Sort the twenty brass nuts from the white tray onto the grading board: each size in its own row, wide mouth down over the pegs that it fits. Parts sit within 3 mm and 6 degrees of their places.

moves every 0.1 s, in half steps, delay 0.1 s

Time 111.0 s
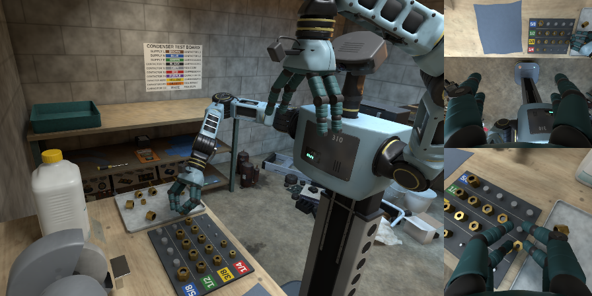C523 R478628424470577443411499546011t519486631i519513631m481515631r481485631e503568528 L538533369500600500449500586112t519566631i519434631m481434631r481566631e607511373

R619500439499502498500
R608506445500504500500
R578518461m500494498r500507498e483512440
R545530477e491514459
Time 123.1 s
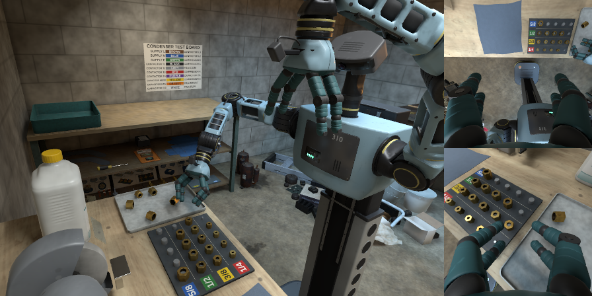C523 R474628444477566429405501532043t519471631i519529631m481530631r481470631e518572550 L538533370500600500449500586112t519566631i519434631m481434631r481566631e607512373

R425506582470488512500
R448512561478492509500
R467516536
R486512515493498504500
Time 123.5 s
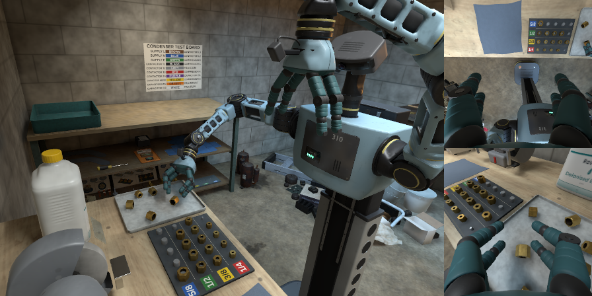C523 R463630456478554419404501527043t519471631i519529631m481530631r481470631e523573555 L538533370500600500449500586112t519566631i519434631m481434631r481566631e607512373

hold
hold
hold
hold
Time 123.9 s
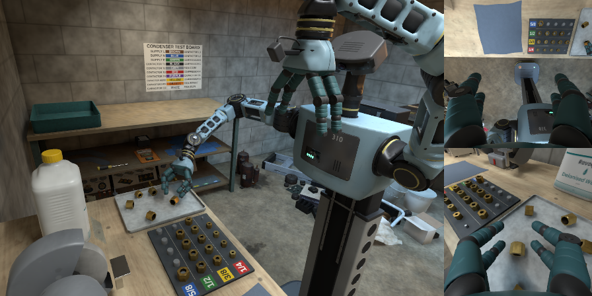C523 R462631457477553418404500527043t519471631i519529631m481530631r481470631e523574555 L538533370500600500448500586112t519566631i519434631m481434631r481566631e607512373

hold
hold
R504524499t500505500i500495500m500495500r500505500
R506546500
R506544500t500506500i500495500m500495500r500505500
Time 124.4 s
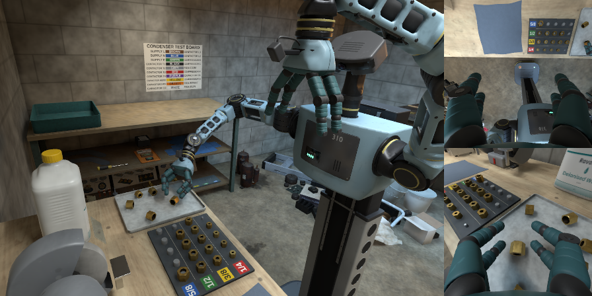C523 R463634457478553418404500527037t519474631i519527631m481527631r481473631e522574554 L538533370500600500449500586112t519566631i519434631m481434631r481566631e607512373

R503524501t500506500i500495500m500495500r500506500
Rt500506500i500495500m500495500r500506500
Rt500506500i500495500m500495500r500506500
Rt500506500i500495500m500495500r500501500
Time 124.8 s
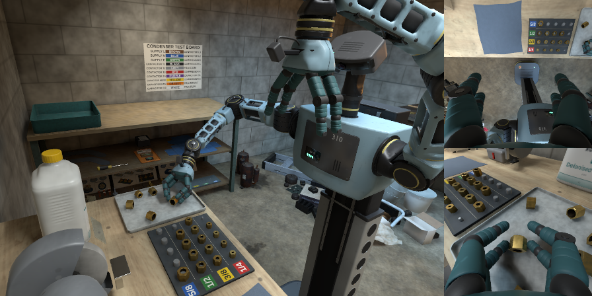C523 R463637457477553418404500527024t519481631i519521631m481523631r481478632e521575553 L538533370500600500449500586112t519566631i519434631m481434631r481566631e607511373

Rt500506500i500495500m500500499
Rt500506500i500495500
Rt500506500i500495500
R504498499t500506500i500495500
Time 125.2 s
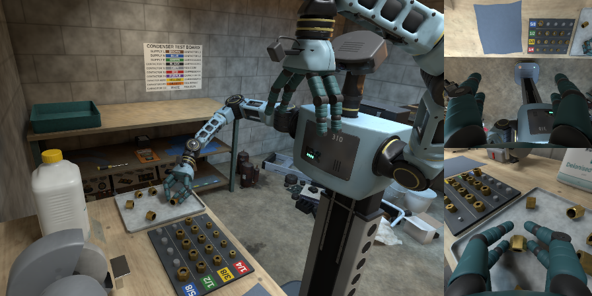C523 R462637457477553418404500527012t519488631i519516631m481523631r481477632e521575553 L538533370500600500448500586112t519566631i519434631m481434631r481566631e607512373

Rt500506500i500495500m500501501
Rt500506500i500495500
Ri500495500
Ri500495500
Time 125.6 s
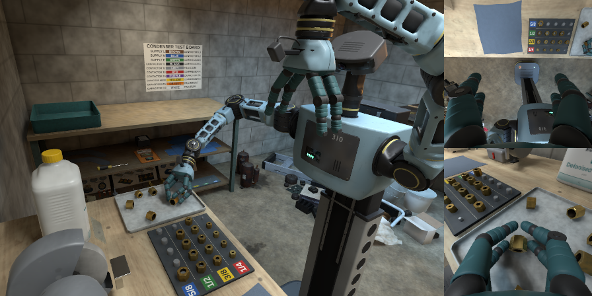C523 R463637457477553418404500527000t519495631i519510631m481524632r481477632e521575553 L538533370500600500449500586112t519566631i519434631m481434631r481566631e607512373

Ri500495500
Ri500495500
Rt500505498i500495497m500493498r500507498
Ri500495497
Rm500493498
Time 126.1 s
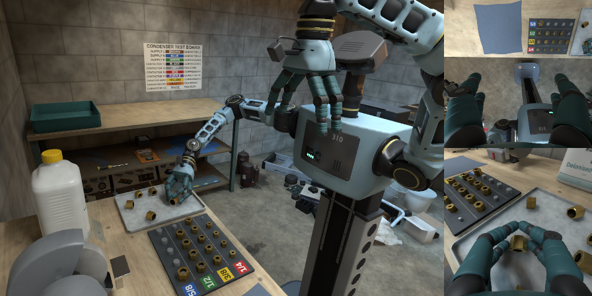C523 R463637457477553418404500527000t519496631i519508631m481523631r481479631e521575553 L538533370500600500449500586112t519566631i519434631m481434631r481566631e607512373

hold
R504496499502500499500
R503486497506500498500
R503476495511500496500i500495498
R499476490523498493500e484482488
